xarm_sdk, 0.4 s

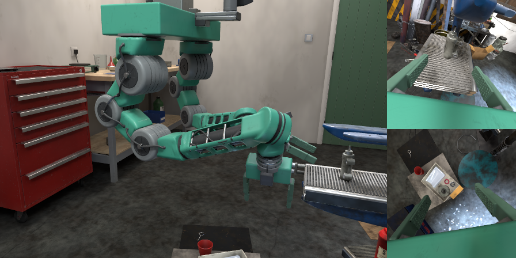R 387 -238 425, 0 34 -94, 100 0 0, 104. L 498 -2 495, 93 -1 -38, -1 -100 0, 104. Base. Camera 452 -1038 830, -33 91 -26, 94 34 1
right.set_servo_cartesian([386.7, -238.4, 425.3, -179.8, -20.0, 89.8])
right.set_gripper_position(850)
left.set_servo_cartesian([497.8, -2.4, 495.0, -179.4, -67.9, -1.0])
left.set_gripper_position(847)
base.move(0.0, 0.0, 0.0)

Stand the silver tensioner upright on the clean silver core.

right.set_servo_cartesian([386.7, -238.3, 425.3, -179.9, -19.9, 89.8])
left.set_servo_cartesian([415.7, -2.1, 496.9, -179.7, -68.0, -0.6])
